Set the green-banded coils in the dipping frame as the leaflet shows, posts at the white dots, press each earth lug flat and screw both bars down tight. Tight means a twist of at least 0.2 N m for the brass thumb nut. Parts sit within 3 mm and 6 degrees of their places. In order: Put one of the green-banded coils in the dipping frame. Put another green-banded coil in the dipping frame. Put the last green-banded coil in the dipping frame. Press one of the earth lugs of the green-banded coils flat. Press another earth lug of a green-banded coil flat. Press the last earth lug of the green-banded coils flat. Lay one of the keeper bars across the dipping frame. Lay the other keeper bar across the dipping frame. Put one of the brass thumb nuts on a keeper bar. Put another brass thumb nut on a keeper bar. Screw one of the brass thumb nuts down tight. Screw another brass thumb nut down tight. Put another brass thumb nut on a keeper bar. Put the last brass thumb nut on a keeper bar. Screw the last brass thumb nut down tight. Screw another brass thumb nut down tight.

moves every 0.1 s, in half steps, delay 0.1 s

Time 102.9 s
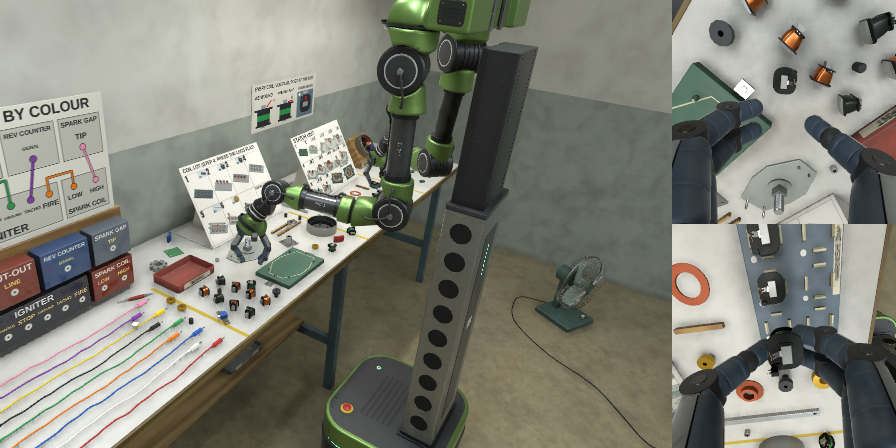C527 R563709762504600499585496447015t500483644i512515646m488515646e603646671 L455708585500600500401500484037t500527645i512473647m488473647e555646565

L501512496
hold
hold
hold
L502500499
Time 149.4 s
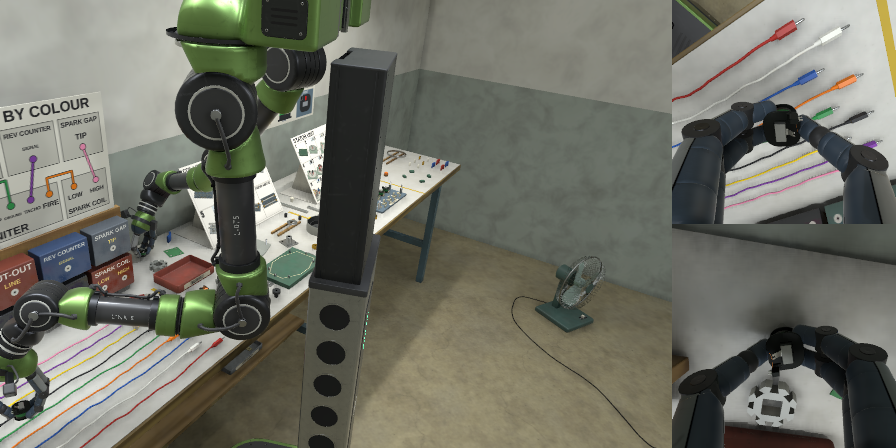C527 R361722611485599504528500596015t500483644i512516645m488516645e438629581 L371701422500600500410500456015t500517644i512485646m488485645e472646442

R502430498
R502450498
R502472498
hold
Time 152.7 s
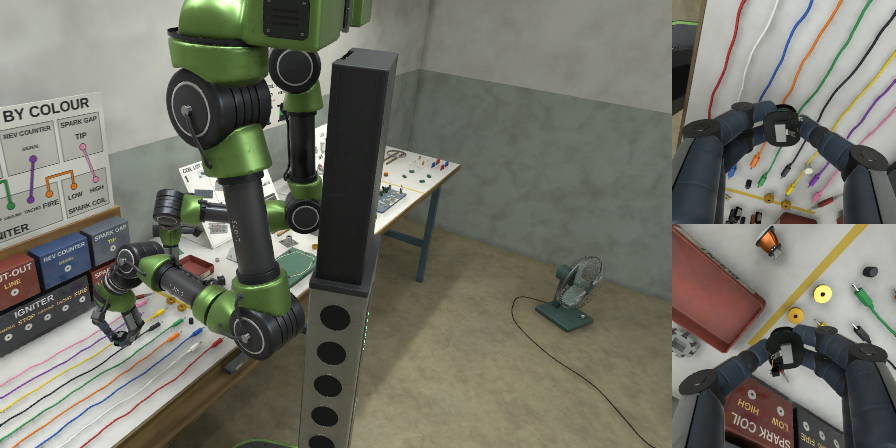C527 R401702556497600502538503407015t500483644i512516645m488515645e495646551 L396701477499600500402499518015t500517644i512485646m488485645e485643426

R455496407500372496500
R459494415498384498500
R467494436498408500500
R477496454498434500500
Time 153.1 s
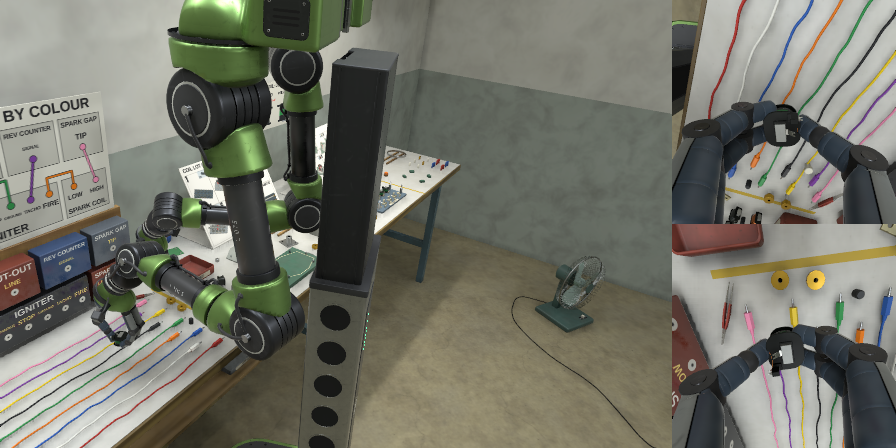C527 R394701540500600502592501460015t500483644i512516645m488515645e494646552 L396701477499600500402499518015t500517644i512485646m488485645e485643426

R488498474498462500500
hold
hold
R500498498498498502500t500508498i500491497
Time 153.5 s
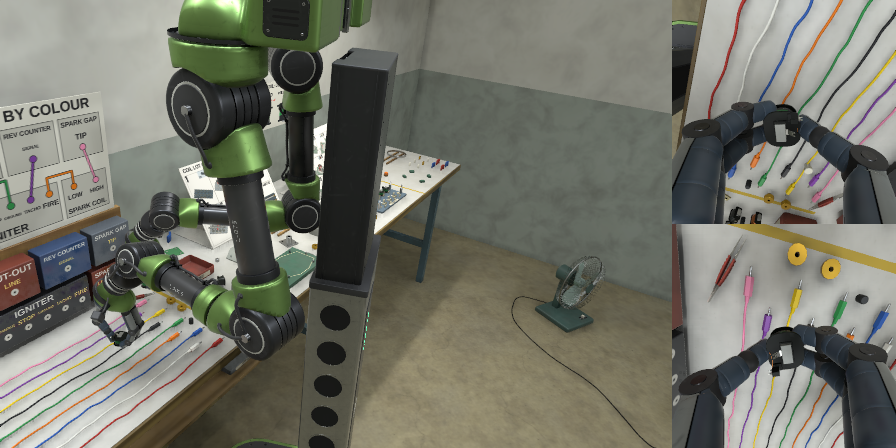C527 R392701535500600502598500481015t500483644i512516645m488515645e493646552 L396701477499600501402499518015t500517644i512485646m488485645e485643426

hold
hold
hold
hold
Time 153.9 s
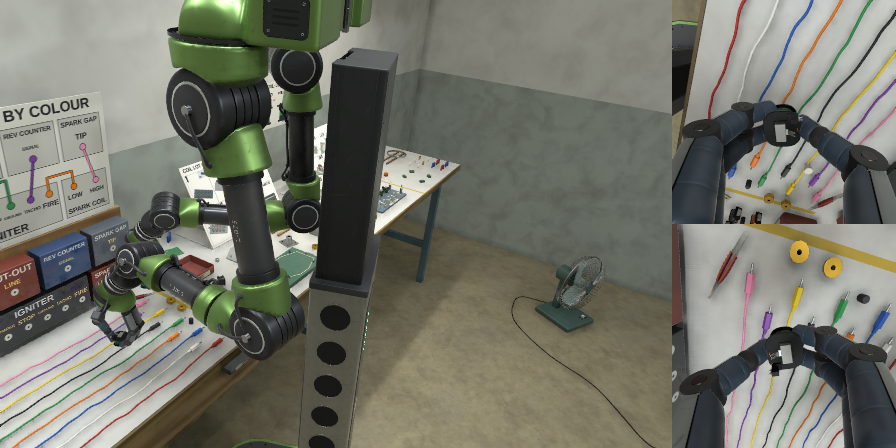C527 R391701535499600501598501482015t500483645i512515645m488515645e493646552 L396701477499600501402499518015t500517644i512485646m488485645e485643426

B498497499
B495491498
B492484497
B488477496
B484470494
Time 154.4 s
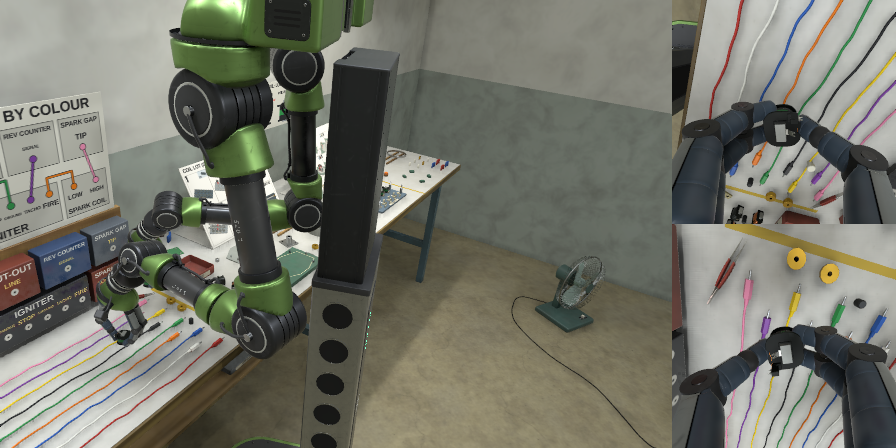C527 R393701538499600501598501482015t500483645i512515645m488515645e496646555 L398701479500600501402499518015t500517644i512485646m488485645e488643428

B481464493
B478459492
L502498502 B475454491
B472449490
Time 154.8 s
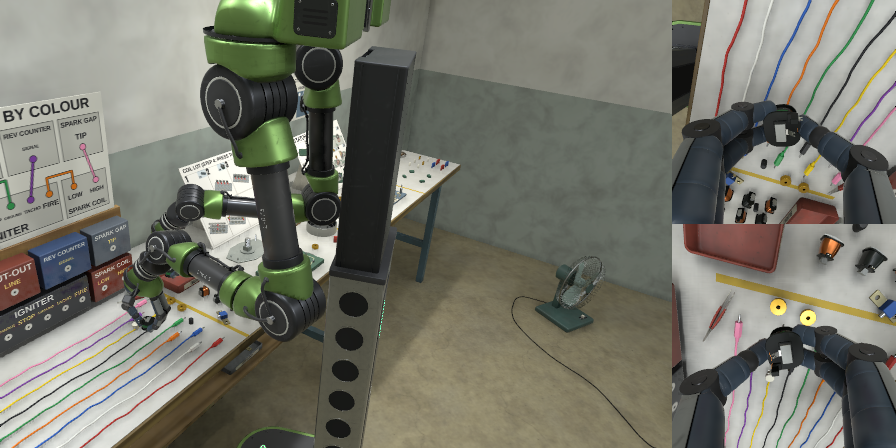C527 R405701553499600501598501480015t500483645i512515645m488515645e507646567 L408701494499600501402499520015t500517644i512485646m488485645e496643441

B470445489
B468442488
B467439488
B466436487
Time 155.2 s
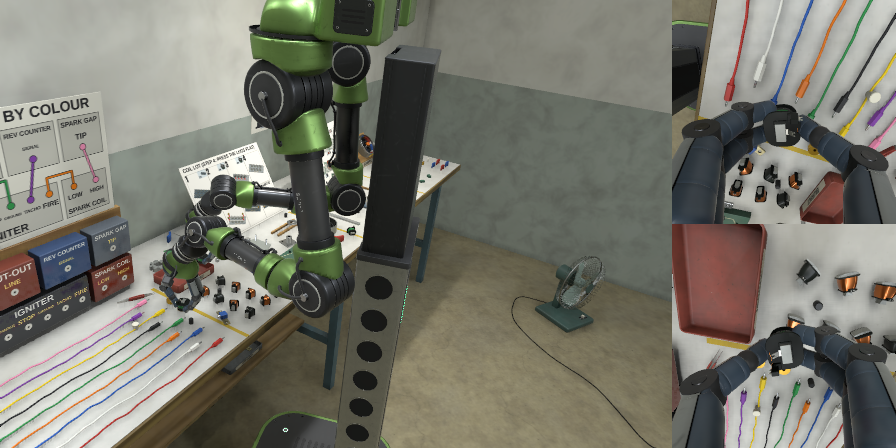C527 R423701575499600501597501477015t500483645i512515645m488515645e526646586 L424701517499600501403499523015t500517644i512485646m488485645e511643461

B465434487
B464434487
B464434487
B464435487
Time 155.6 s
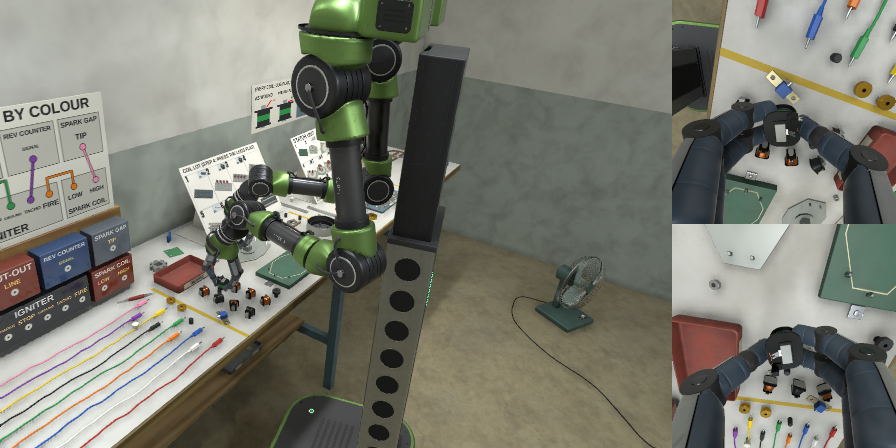C527 R448701605499600501596501473015t500483645i512515645m488515645e554646614 L447701547499600500404499527015t500517644i512485646m488485645e534643489

B465436487
B466437487
B467440488
Li500507498m500509497 B469443489
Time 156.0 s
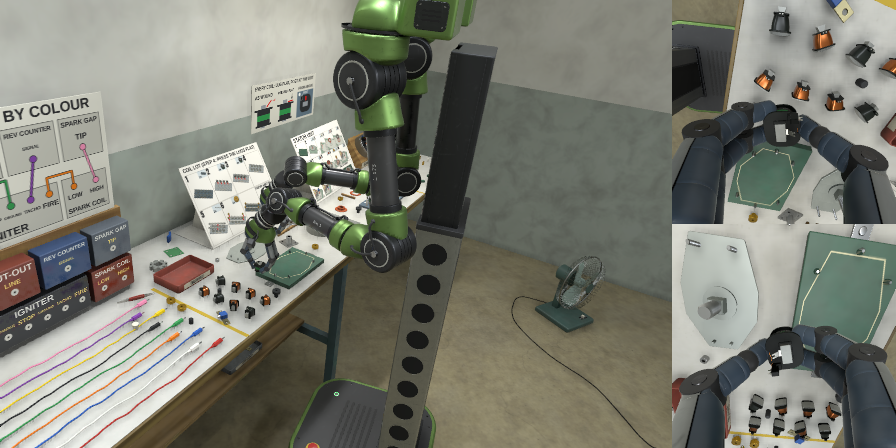C527 R469701627499600501595501470015t500483645i512515645m488515645e572646630 L466701569499600501405499531015t500517644i512485646m488485645e548643506

B472448489
B474452490
B477457491
B480462493
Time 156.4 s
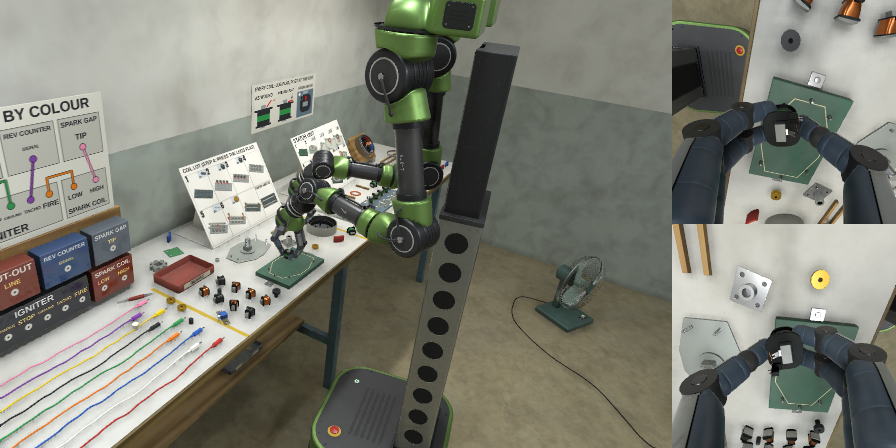C527 R490701648499600501594501467015t500483645i512515645m488515645e592646647 L485701589499600500406499534015t500517644i512485646m488485645e564643524

B483468494
B486475495
B490481496
B494488498
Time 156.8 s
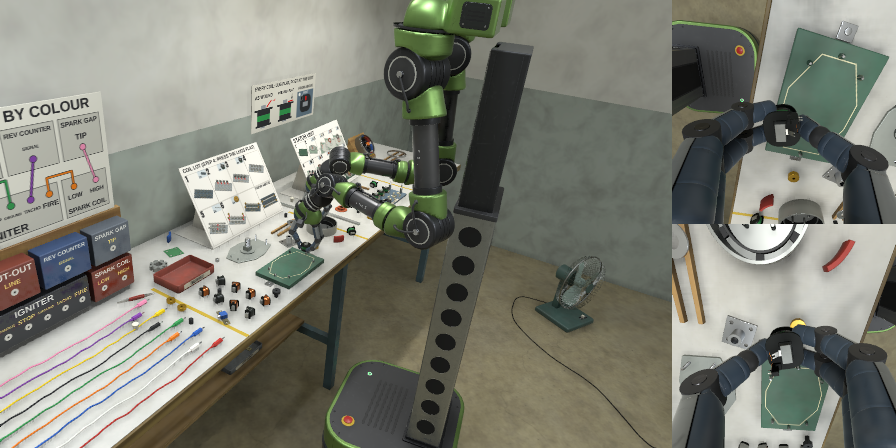C527 R502701660499600501594501465015t500483645i512515645m488515645e605646657 L497701602499600500406499535015t500517644i512485646m488485645e575643535

B497494499
B499496499
B500492498
B499484498
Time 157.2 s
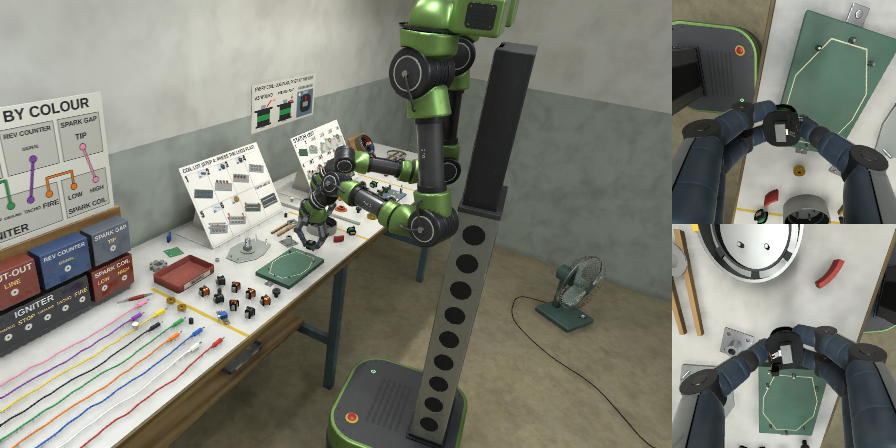C527 R505701663499600501593501464015t500483645i512515645m488515645e609646661 L499701605499600501407499536015t500517644i512485646m488485645e578643538

B499477496
B498470495
B498463494
B497457493
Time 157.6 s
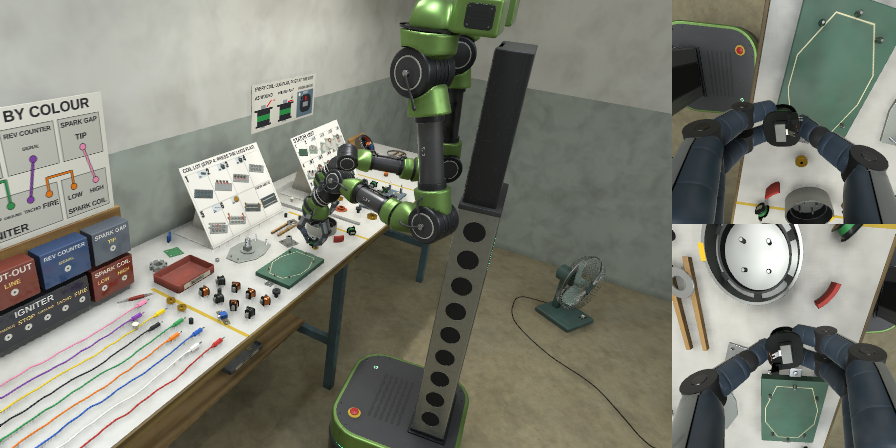C527 R509701671499600501593501463015t500483645i512515645m488515645e613646668 L502701613500600501407499537015t500517644i512485646m488485645e580643546

B497452492
B497447491
B497442490
B496438489
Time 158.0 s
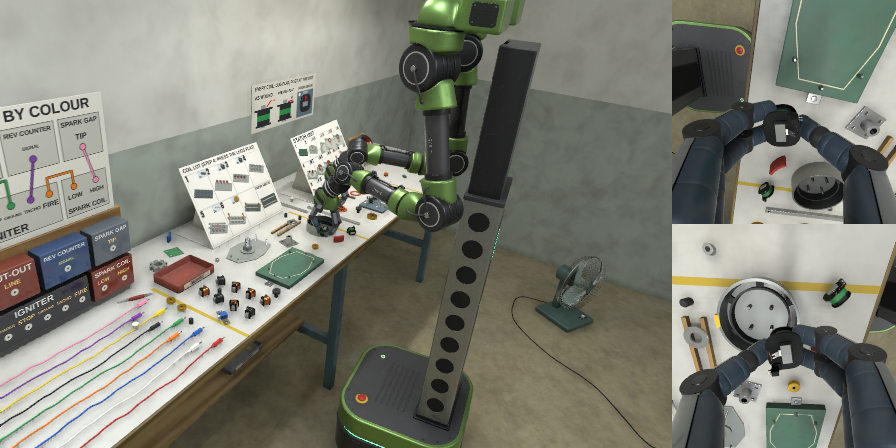C527 R521701694499600501592501461015t500483645i512515645m488515645e625646691 L512701636500600501408499539015t500517644i512485646m488485645e590643570

B496434489
B496431488
B496429488
B495429488
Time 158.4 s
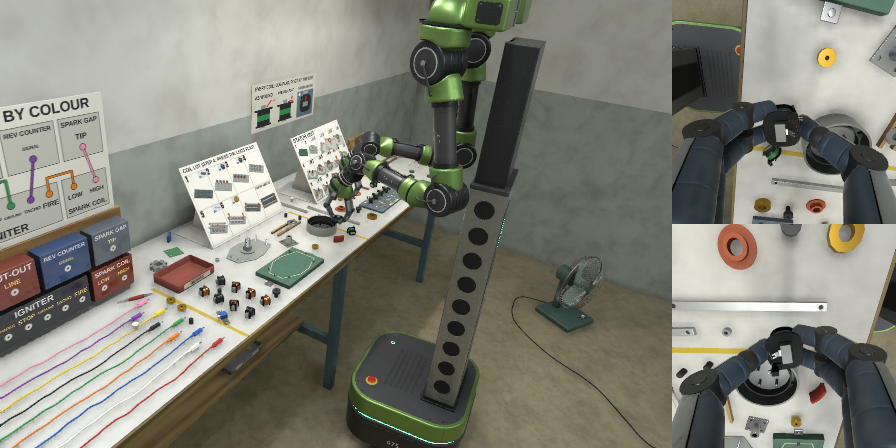C527 R535701722499600501591501458015t500483645i512515645m488515645e640646715 L525701664500600501409499542015t500517644i512485646m488485645e600643595

B495428488
B495428487
B496428487
B496430488
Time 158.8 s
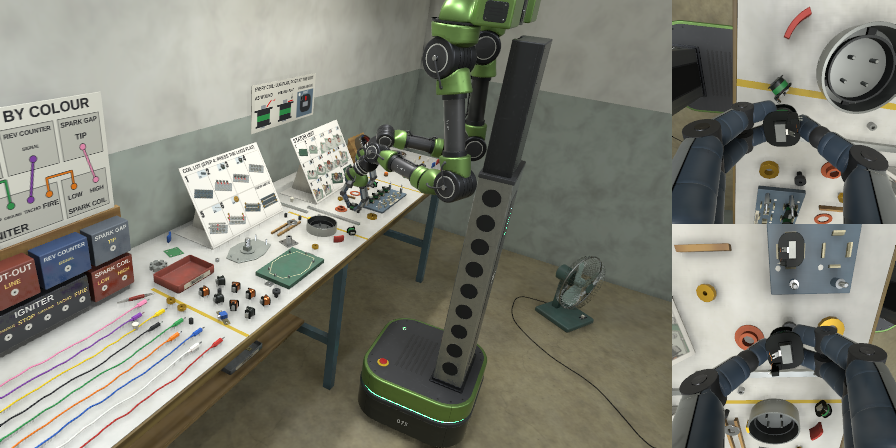C527 R550701748499600501589501455015t500483645i512515645m488515645e653646734 L538701690500600501411499545015t500517644i512485646m488485645e610643616

B496432489
B496435489
B496438489
B496443490
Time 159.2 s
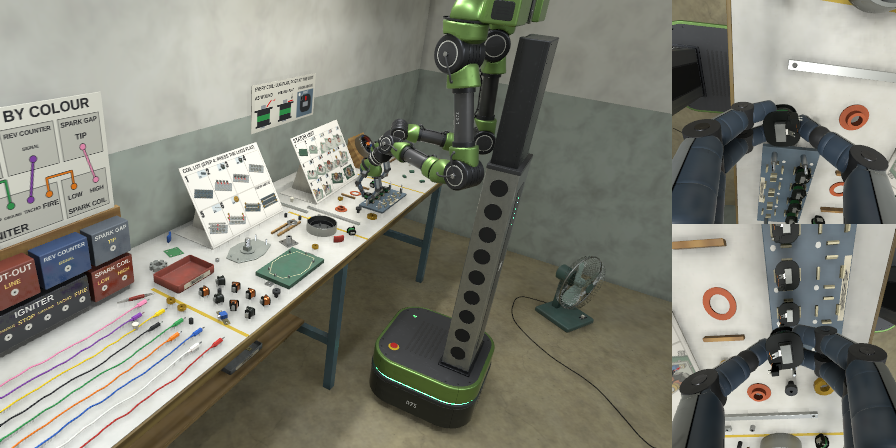C527 R570701778499600501588501452015t500483645i512515645m488515645e673646764 L555701722499600500412499548015t500517644i512485646m488485645e625643647

B497448491
B497453492
B498458493
B498465494
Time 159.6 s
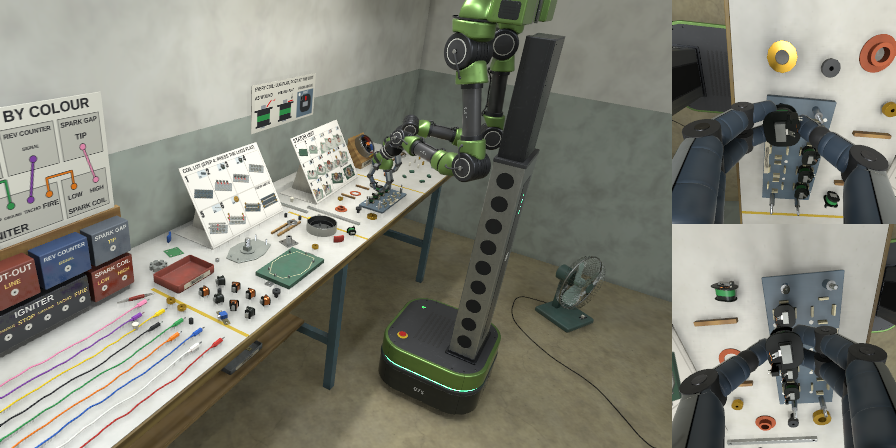C527 R583701798499600501586501450015t500483645i512515645m488515645e686646780 L568701742499600500414499551015t500517644i512485646m488485645e635643664

B498471495
B498478496
B499485498
B500493499
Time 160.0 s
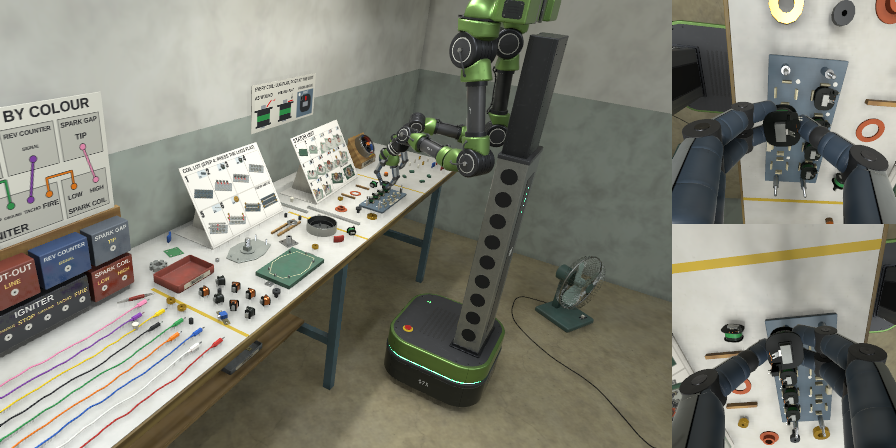C527 R590701808499600501586501448015t500483645i512515645m488515645e691646787 L574701752499600500414499552015t500517644i512485646m488485645e639643672

hold
hold
L497510497499506498500
L493522498499510496500
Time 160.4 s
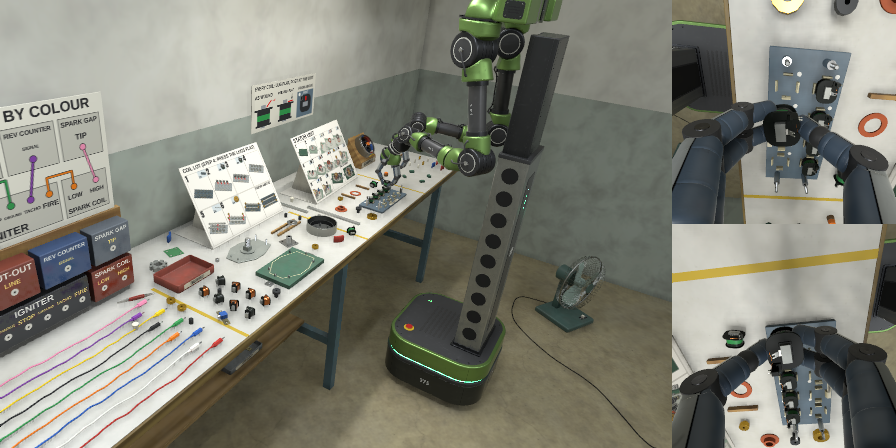C527 R591701809499600501586501448015t500483645i512515645m488515645e692646788 L575701753500600501414499552015t500517644i512485646m488485645e640643673

L491536499496516495500
L489542498496520495500
L488542496496520495500
L488538496498518494500
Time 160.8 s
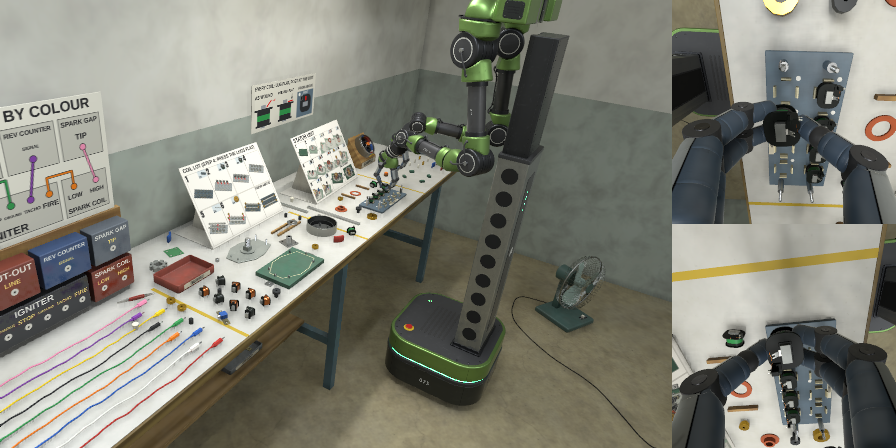C527 R591701809499600501586501448015t500483645i512515645m488515645e692646788 L573705753502600499418502558015t500517644i512485646m488485645e640643675

L492526496
hold
hold
hold
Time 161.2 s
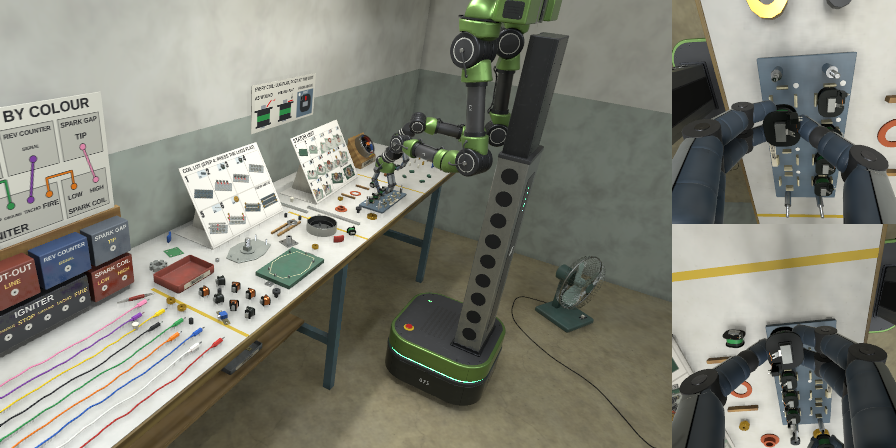C527 R591701809499600501586501448015t500483645i512515645m488515645e692646788 L571710752504600498423505564015t500517644i512485646m488485645e639644678

hold
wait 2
L502506499
L502512499
L504522501
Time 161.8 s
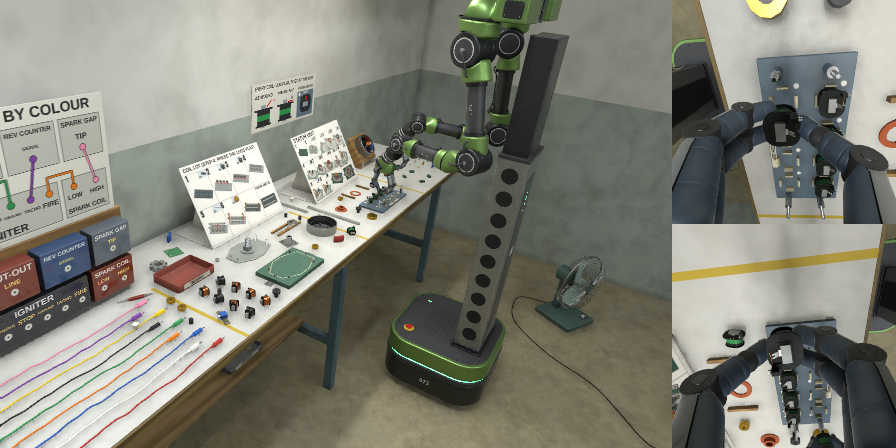C527 R591701809499600501586501448015t500483645i512515645m488515645e692646788 L572711752504600498423505564015t500517644i512485646m488485645e639644678

L505530502
L507538502500502500500
L507542502
L504538501
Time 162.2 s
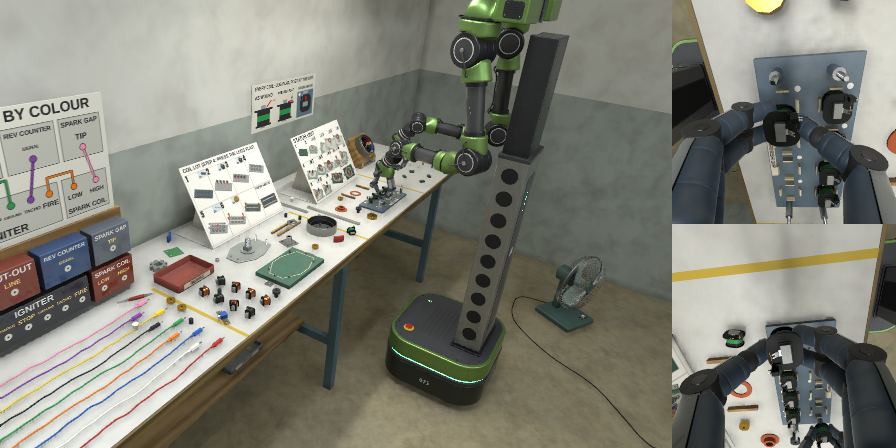C527 R591701809499600501586501448015t500483645i512515645m488515645e692646788 L572716753504600498423505564015t500517644i512485646m488485645e639644678

L503534501
L502528499
L502522499
L502516499
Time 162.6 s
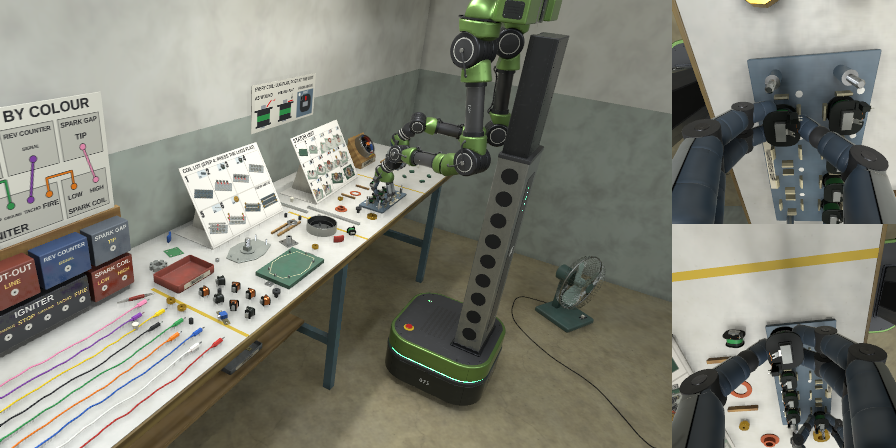C527 R591701809499600501586501448015t500483645i512515645m488515645e692646788 L572722753505600498424505564015t500517644i512485646m488485645e638644679

L502510499
L502506499i500508497
hold
hold
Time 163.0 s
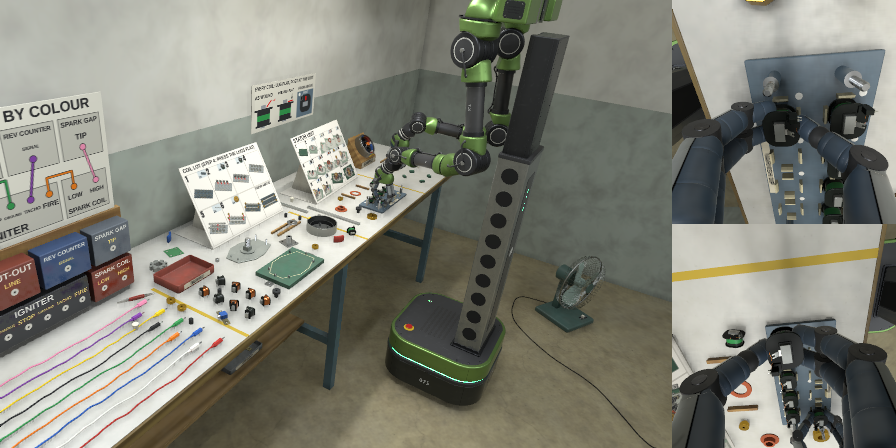C527 R591701809499600501586501448015t500483645i512515645m488515645e692646788 L572723753504600498424504564014t500516644i512485646m488484645e638644679

R502504487 L502504499t500494498i500507498m500507498
R502508470499500498500 L502500499t500498499i500502499m500502499
R505520443499502496500 Lt500501500i500499500m500499500
R505530421 Lt500502500i500498500m500498500
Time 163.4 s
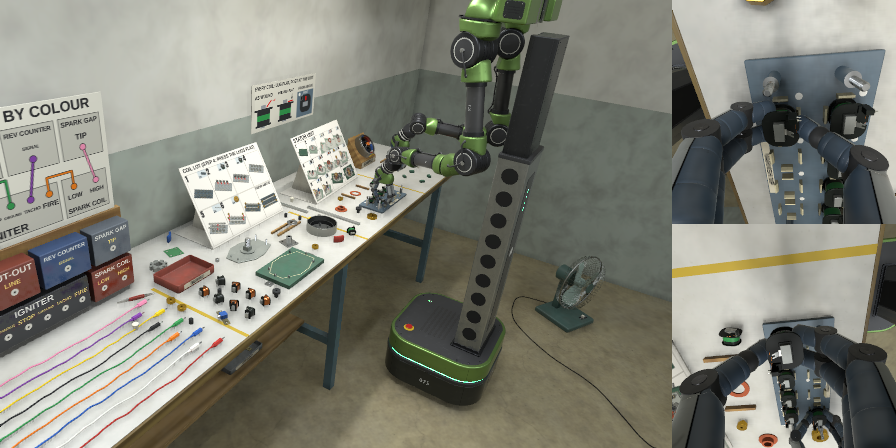C527 R591702807500600501586501448015t500483645i512515645m488515645e692646788 L572723753504600498424504564016t500516644i512484646m488483646e638644679

R506538406498504494500 Lt500504501i500497500m500498500
R507542404498504494500 Lt500504500i500496500m500497500
R506538419 L502494499t500509501i500492500m500492500
R506530440499502496500 L502488499i500493500m500490500
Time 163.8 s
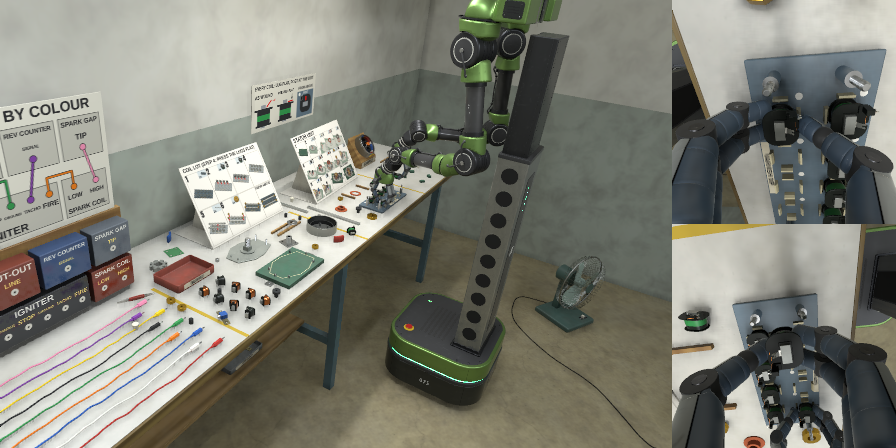C527 R592708793503600500585498447015t500483645i512515645m488515645e691646790 L572723753504600498424505564024t500521644i512480646m488480646e638644680

R502518465 L502472499t500506501m500494500
R502508482 L501454496500496500500t500502501m500498501
L494438483502486499500
L484428463502470499500
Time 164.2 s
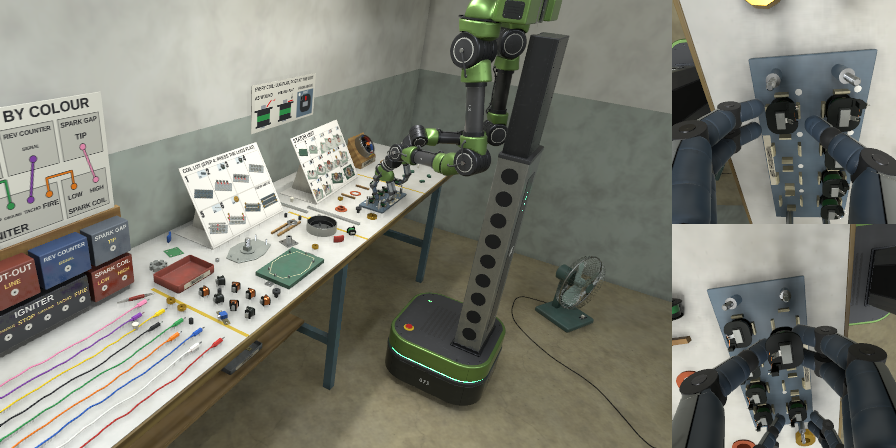C527 R592711787504600500584497446015t500483645i512515645m488515645e690646791 L572718753504600498423505564037t500528645i512474646m488473646e638644679

L469432433504442499500
L455440401505416496500
L442454376506392493500
L433466358505378492500
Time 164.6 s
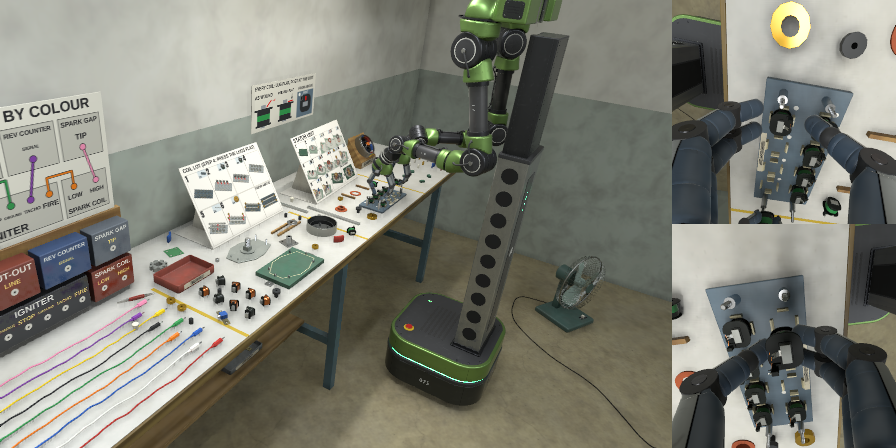C527 R592711787504600500584496446015t500483645i512515645m488515645e690646791 L567708743506600502408505538037t500527646i512474646m488473647e643643677

L428478350505370490500
L425488347504366488500
L424500345503364484500
L424508345502366482500
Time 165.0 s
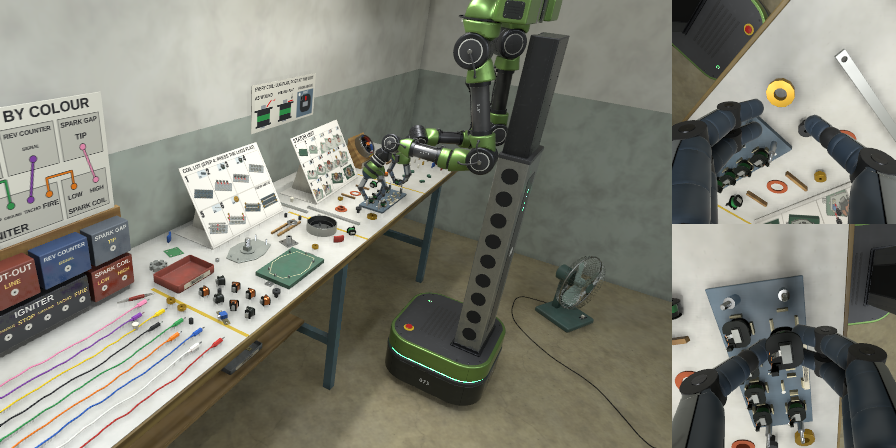C527 R592711787504600500584497446015t500483645i512515645m488515645e690646791 L556705720508599511405511471037t500527646i512474646m488473647e648643684

L432514355501376480500
L441516373499392481500
L456514403498420484500
L470510436498446488500
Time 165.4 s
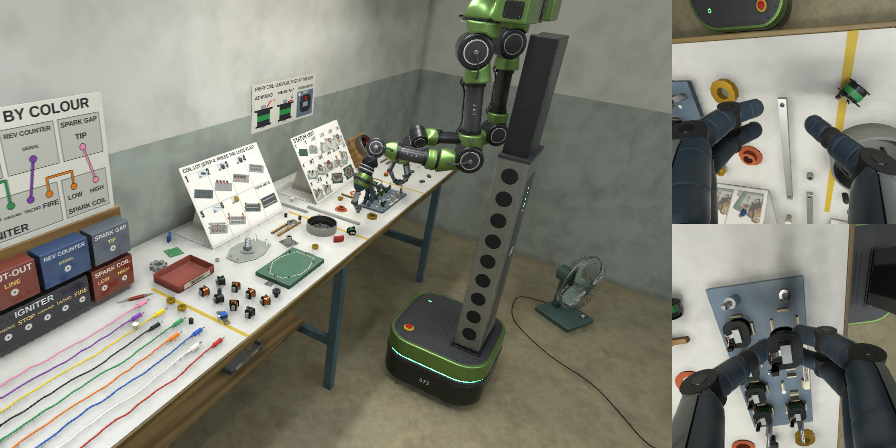C527 R592711787504600500584496446015t500483645i512515645m488515645e690646791 L546707699509598519443521421037t500527646i512474646m488473647e638645694

L484506463497470492500
L494502483499486496500
hold
hold
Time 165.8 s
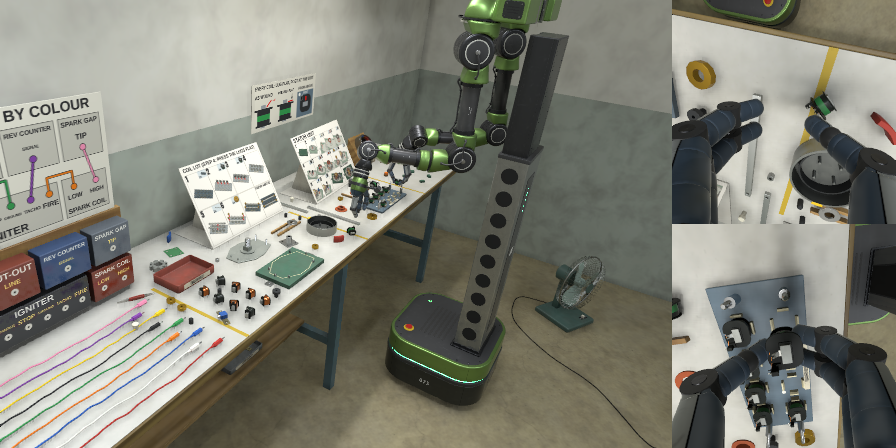C527 R592711787504600500584496446015t500483645i512515645m488515645e690646791 L543708693510597520459523412037t500527646i512474646m488473647e631646695

hold
hold
hold
R503500501 L503498501
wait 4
R504504501 L502508499t500508500i500491501m500492500
R504510499 L502518499t500515500i500485501m500486500
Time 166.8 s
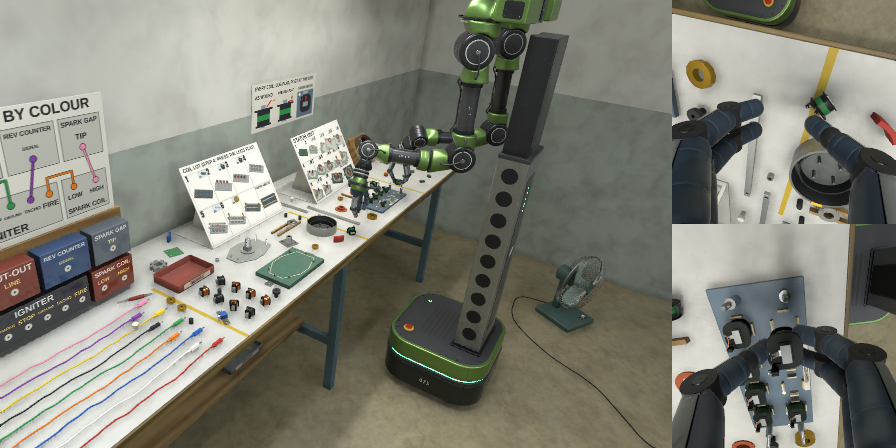C527 R592711787504600500584496446015t500483645i512515645m488515645e690646791 L543708693510597520459522412037t500528646i512474646m488473647e631646695

R504520499 L501532497i500487500
R501530497 L501542497501500502500
R501536497503502501500 L503546497
R501540497 L503544497
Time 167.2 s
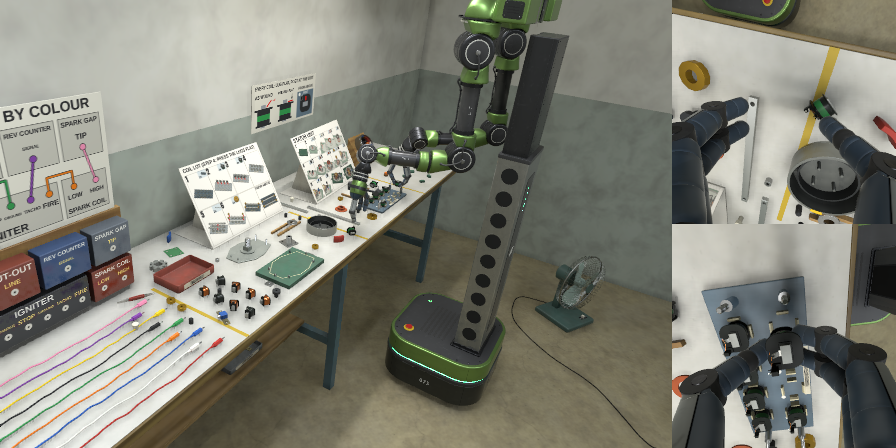C527 R592714787504600500584496446015t500483645i512515645m488515645e689646791 L543713693510597520459523412065t500542646i512460647m488460647e630646695

R501538497 L503534497
R502534499 L501526497
R504528499 L501516497
R502522499 L504508494
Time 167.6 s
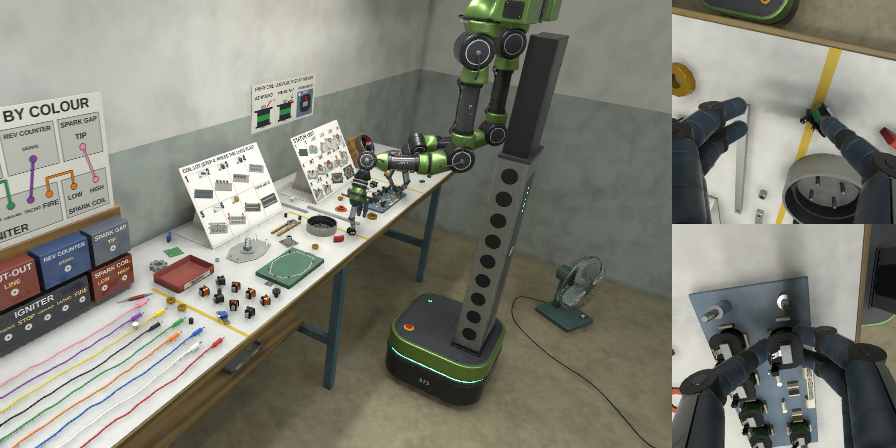C527 R592720787504600501584497445015t500483645i512515645m488515645e688646791 L543718692509597521459523412066t500542646i512459647m488459647e630646695

R502516499 L507508491
R500510500 L510510486
L510512481
L512514481t500502500
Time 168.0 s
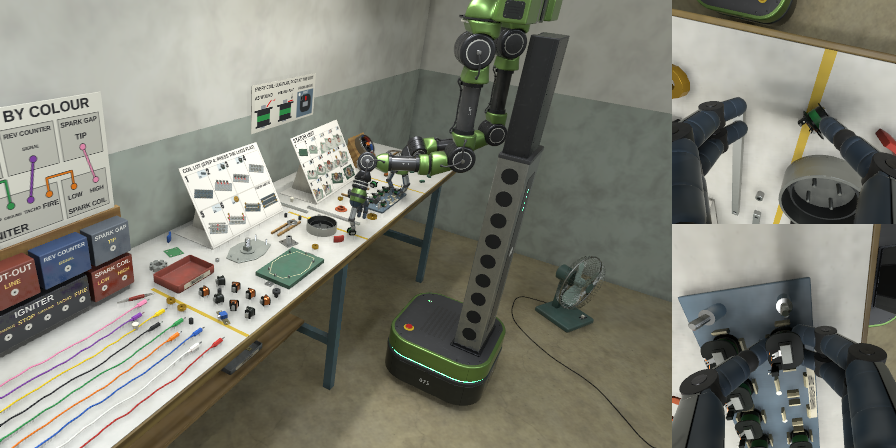C527 R592723787504600501584497445015t500483644i512515645m488515645e688646791 L543719691509598520459521411065t500541645i512459647m488459647e631646695

R502502499 L510512479
L508504482t500501500
L506490487
L505474490500498500500t500499500
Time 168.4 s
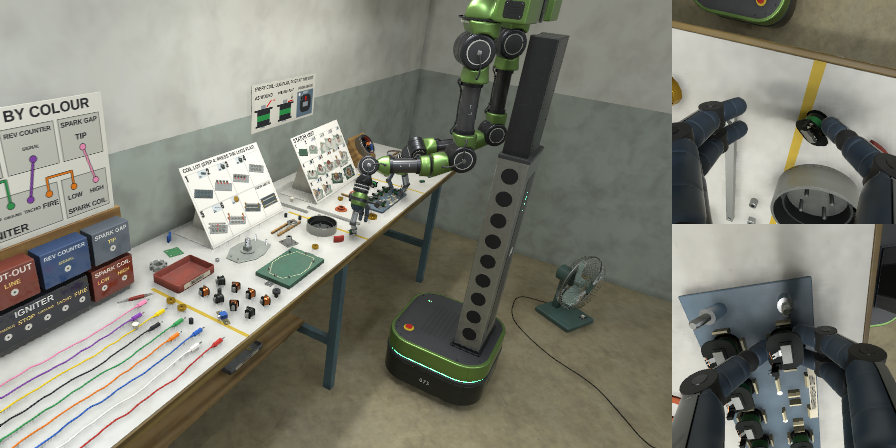C527 R592723787503600501584498445015t500483644i512515645m488515645e688646791 L544721688509597521459522412067t500543645i512459647m488459647e631646696

L500456494496492499500
L493448494491480499500
L480450492484452497500
L468460488476424498500
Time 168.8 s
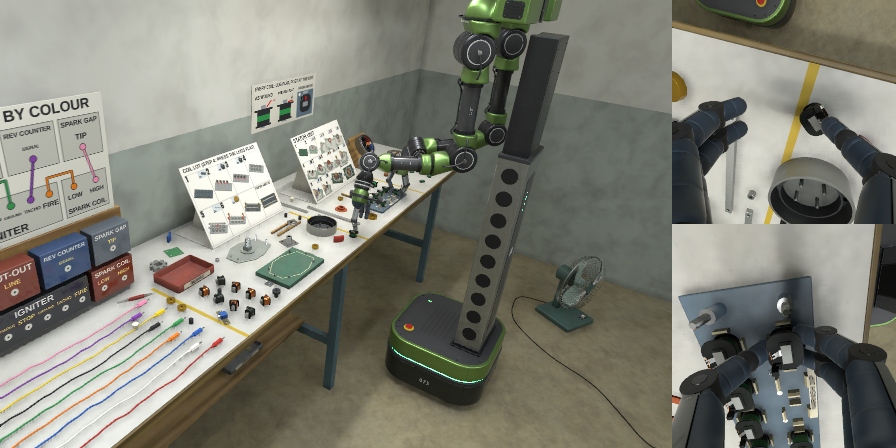C527 R592723787503600501584498445015t500483644i512515645m488515645e688646791 L544716687508598519462521410066t500542645i512459647m488459647e632646696

L458472484470402500500
L455480482467394502500
L460486485474410503500
L472490489480434503500
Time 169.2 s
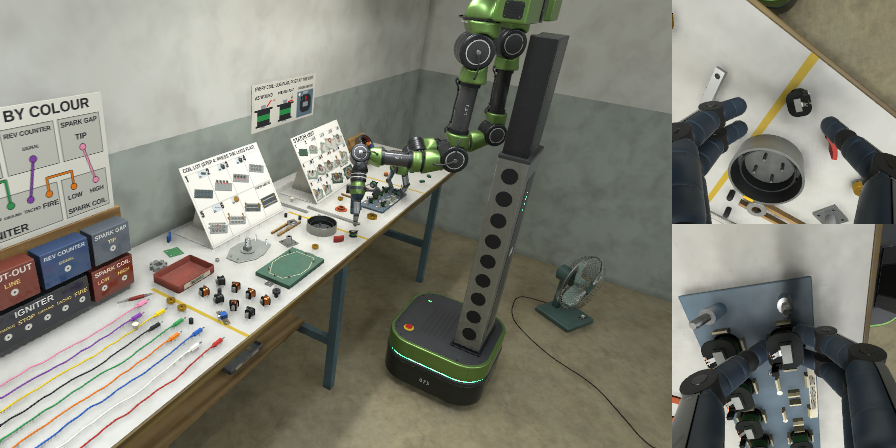C527 R592723787503600501584498445015t500483644i512515645m488515645e688646791 L538711684503600509506508401066t500542645i512459647m488459647e622646695

L485494493488462502500
hold
hold
hold
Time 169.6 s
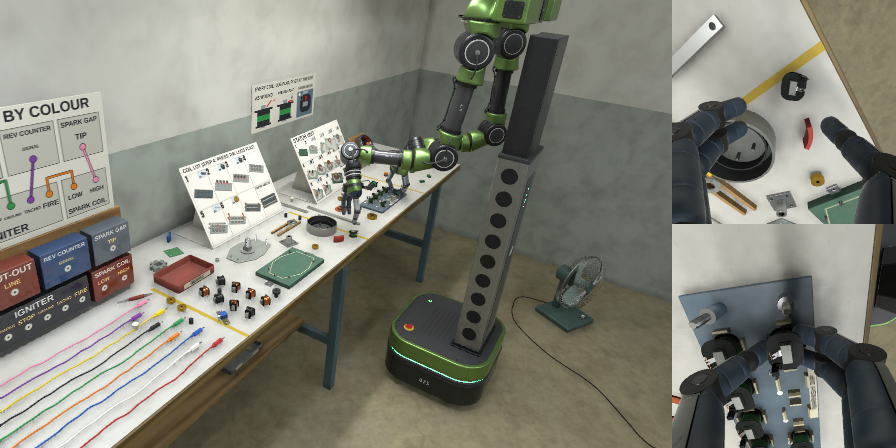C527 R592723787503600501584498445015t500483644i512515645m488515645e688646791 L535710683500600500534500406066t500542645i512459647m488459647e615646696

hold
Rt500506498i500493498m500495499 L504504501t500496500i500504500m500504500
R504500499t500502499i500498499m500498499 L508510499t500488500i500512500m500512500
Rt500499500i500501500m500501500 L515522499500504500500t500488500i500512500m500512500
Rt500498500i500502500m500502500 L520530497t500499500i500501500m500501500
